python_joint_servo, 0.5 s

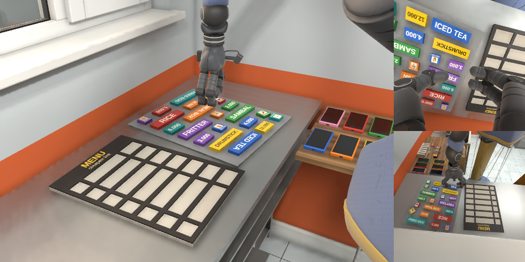R joints 32 130 -87 118 -35 11 32, 128 -835 165, 0 0 -100, 60 80 1, 40, tips 0 -33 159, 15 30 160, -15 30 160. Torso joints 788. Base. Camera 494 177 661, -26 -83 -49, -95 30 0
arm.servo_j([0.563, 2.277, -1.513, 2.066, -0.616, 0.192, 0.557])
arm.gripper.move(0.040)
arm.move_thumb(0.000, -0.033, 0.159)
arm.move_index(0.015, 0.030, 0.160)
arm.move_middle(-0.015, 0.030, 0.160)
torso.move(0.788)
base.move(0.000, 0.000, 0.000)

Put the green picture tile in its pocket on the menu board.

arm.servo_j([0.625, 2.269, -1.737, 1.946, -0.500, 0.222, 0.572])
arm.gripper.move(0.038)
arm.move_thumb(0.000, -0.031, 0.159)
